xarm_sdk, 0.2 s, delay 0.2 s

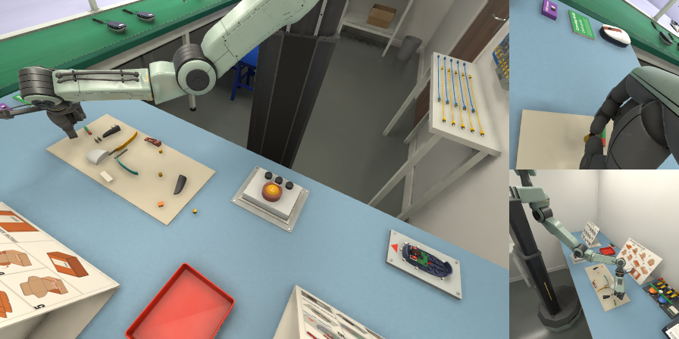R 205 -694 47, 0 0 -100, -85 -53 0, 0, tips 22 43 129, 25 67 130, 8 53 78, -14 51 69. Base. Camera 766 -152 621, -64 6 -76, -4 99 11
arm.set_servo_cartesian([205.1, -694.5, 47.2, -179.9, 0.2, -58.3])
arm.set_gripper_position(0)
arm.move_thumb(22.2, 43.4, 128.5)
arm.move_index(25.1, 67.0, 130.5)
arm.move_middle(8.3, 53.0, 77.5)
arm.move_ring(-13.5, 50.8, 69.0)
base.move(0.0, 0.0, 0.0)

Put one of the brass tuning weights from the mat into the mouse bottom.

arm.set_servo_cartesian([234.7, -655.8, 81.3, -180.0, -0.1, -50.6])
arm.move_thumb(22.9, 47.4, 126.7)
arm.move_index(25.7, 63.2, 128.6)
arm.move_middle(8.3, 52.8, 78.1)
arm.move_ring(-13.5, 50.0, 69.4)
base.move(0.3, 0.0, 0.0)
